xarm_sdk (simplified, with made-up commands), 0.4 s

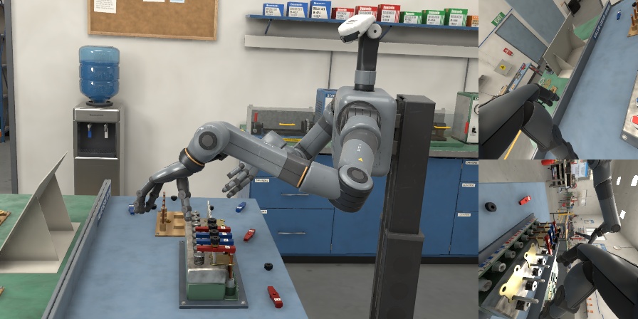R 446 121 218, 74 18 -64, -14 98 12, 95, tips 16 -10 123, 28 100 125, 6 104 125, -13 40 66. L 542 540 269, 5 16 -99, -96 26 -1, 96, tips 17 13 122, 29 -106 123, 6 -107 125, -18 -107 121. Base. Camera 222 1826 719, 11 -97 -23, -99 -13 5
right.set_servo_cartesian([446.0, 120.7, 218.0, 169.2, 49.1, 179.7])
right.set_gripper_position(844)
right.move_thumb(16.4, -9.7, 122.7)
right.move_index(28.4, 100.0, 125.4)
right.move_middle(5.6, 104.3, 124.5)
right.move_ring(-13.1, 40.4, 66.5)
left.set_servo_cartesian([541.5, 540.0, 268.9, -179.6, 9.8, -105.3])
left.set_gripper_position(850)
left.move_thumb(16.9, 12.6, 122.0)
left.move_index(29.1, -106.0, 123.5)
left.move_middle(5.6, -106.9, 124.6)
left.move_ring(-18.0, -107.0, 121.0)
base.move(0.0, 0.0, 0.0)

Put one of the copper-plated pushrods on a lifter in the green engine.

right.set_servo_cartesian([484.8, 102.3, 232.2, 169.8, 42.1, 177.0])
right.set_gripper_position(518)
right.move_thumb(16.5, 14.2, 123.9)
right.move_index(26.7, 86.1, 124.6)
right.move_middle(5.6, 83.6, 124.4)
right.move_ring(-13.2, 40.5, 66.3)
